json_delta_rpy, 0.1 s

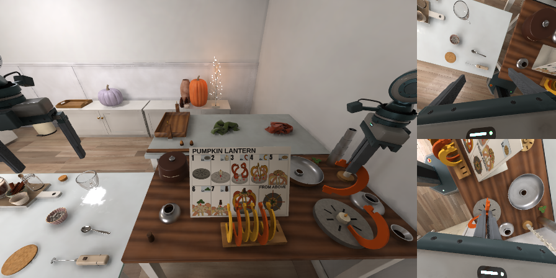R 519 -429 289, 0 1 -100, 90 -43 -1, 5. L 419 473 351, 0 0 -100, 48 -88 0, 128. Base. Camera 143 7 636, 82 6 -56, 8 -100 0

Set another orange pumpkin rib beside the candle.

{"right": {"position": {"x": -4.0, "y": -25.2, "z": -12.4}, "rotation": {"roll": -0.2, "pitch": 0.1, "yaw": 6.2}, "grip": 0.00}}
